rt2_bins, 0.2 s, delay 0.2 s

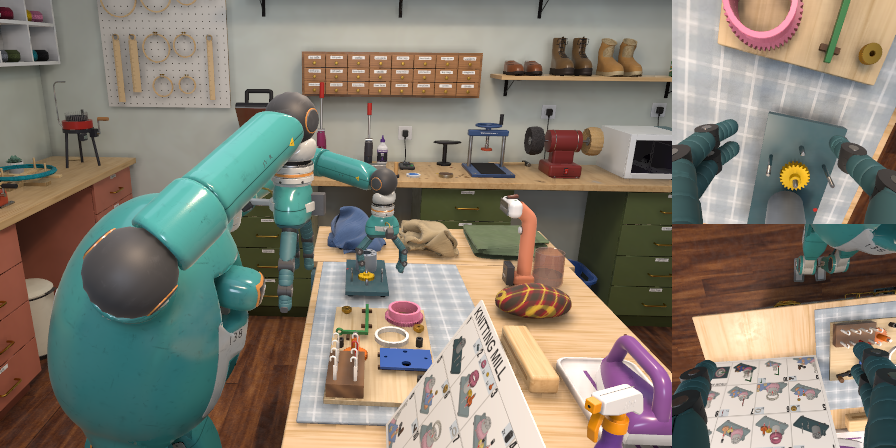R 307 -257 1218, 0 0 -100, 0 100 0, 126, tips 0 -75 146, 12 74 147, -12 74 147. L 435 380 985, 1 -2 -100, -98 -22 0, 87, tips 0 53 145, 12 -52 147, -12 -51 147. Base. Camera 435 -989 1540, -9 95 -30, 100 9 1

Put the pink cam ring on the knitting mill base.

0 128 128 128 128 128 128 0 128 128 128 128 128 128 128 128 128 145 95 121 129 128 128 74 128 128 128 128 128 128 128 128 128 128 128 128
